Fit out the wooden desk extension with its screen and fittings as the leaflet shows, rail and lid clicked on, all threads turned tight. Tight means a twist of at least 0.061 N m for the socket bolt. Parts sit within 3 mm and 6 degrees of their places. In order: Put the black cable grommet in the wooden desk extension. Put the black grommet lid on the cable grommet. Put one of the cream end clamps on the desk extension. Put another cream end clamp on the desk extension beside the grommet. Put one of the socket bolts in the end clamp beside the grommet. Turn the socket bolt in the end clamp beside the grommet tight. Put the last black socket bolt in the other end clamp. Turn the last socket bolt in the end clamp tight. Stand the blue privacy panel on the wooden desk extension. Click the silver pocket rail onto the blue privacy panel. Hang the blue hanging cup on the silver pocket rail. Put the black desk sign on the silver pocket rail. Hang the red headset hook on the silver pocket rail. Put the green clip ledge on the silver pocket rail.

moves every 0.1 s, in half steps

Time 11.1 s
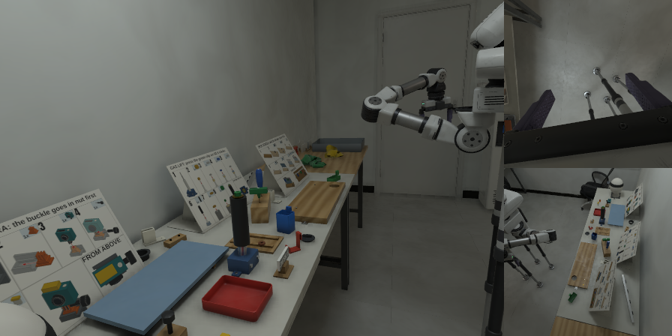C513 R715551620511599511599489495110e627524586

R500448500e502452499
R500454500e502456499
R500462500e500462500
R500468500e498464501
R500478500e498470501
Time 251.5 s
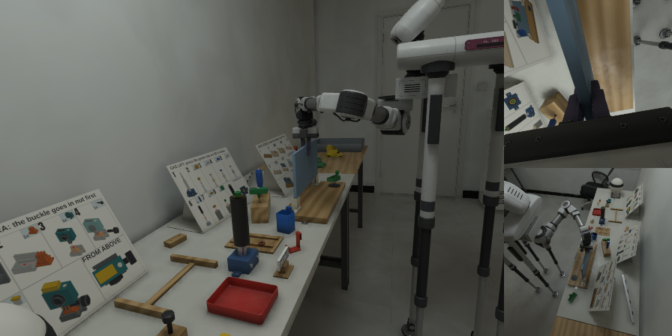C513 R559572610500600500591500459012e583514522

R501456502
R503454501
R503474501
hold
hold
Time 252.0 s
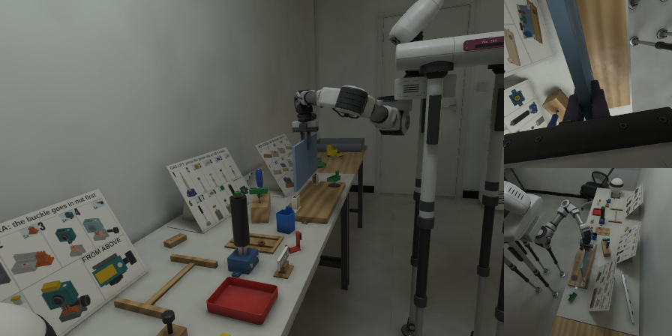C513 R559565611500600500591500458012e583511523

hold
R499502506
R498510511503500501500
R497514514504500499500
R498512511503500498500
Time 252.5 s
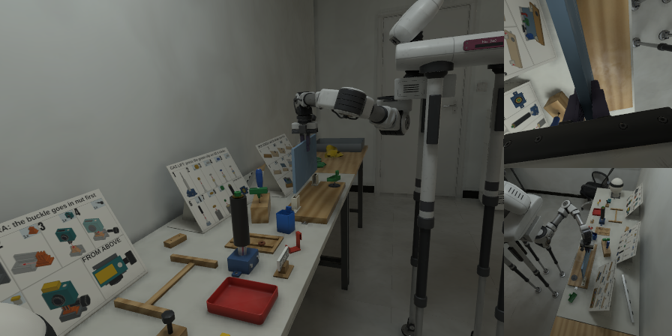C513 R559567612500600501591500458012e582512523

R497506507
R498502501503500501500
R499502498
R501504497
R502508499
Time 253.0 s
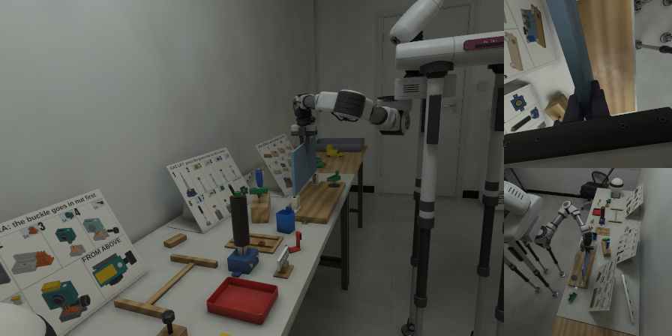C513 R558569613501600503591501458012e582514523

R500510500
R501508497
R498504494
R496502491
R495500489
